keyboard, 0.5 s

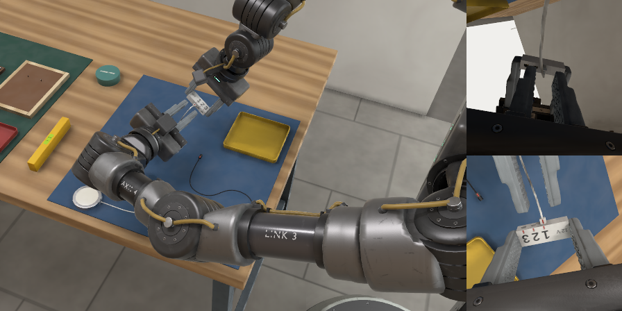R -33 793 847, -45 88 17, -70 -47 54, 54. L -63 795 815, 55 12 82, -69 -48 54, 20. Camera 905, 4 75 66, 100 -5 0

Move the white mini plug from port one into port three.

R> x10 L> d6 f5 w13
